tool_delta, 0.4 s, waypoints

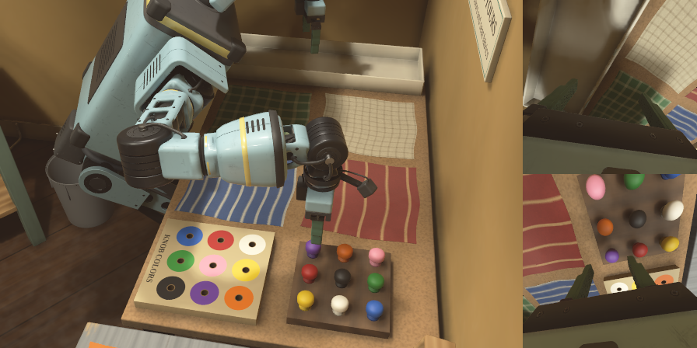R 106 820 747, 1 100 1, -17 1 -98, 61. L 129 768 1393, 0 100 0, 13 0 -99, 110. Base. Camera 1730, -1 67 74, 100 1 0

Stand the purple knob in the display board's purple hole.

R496504564500500500490 L500500500 B500500500
